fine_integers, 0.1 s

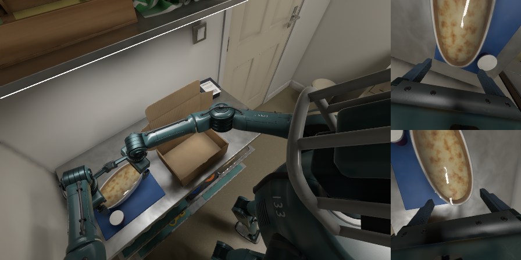R 606 86 95, 30 11 -95, 94 -19 28, 109. L 634 256 104, 16 10 -98, -96 26 -13, 110. Base. Camera 216 221 788, 31 -50 -81, -86 -51 -2
60595,8569,9474,22905,19290,4561,10948,63362,25607,10362,-18084,23373,-243,10995,0,0,0

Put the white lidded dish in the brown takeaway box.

60689,8620,9355,22903,19290,4562,10948,63367,25598,10255,-18083,23374,-244,10995,2,-1,0
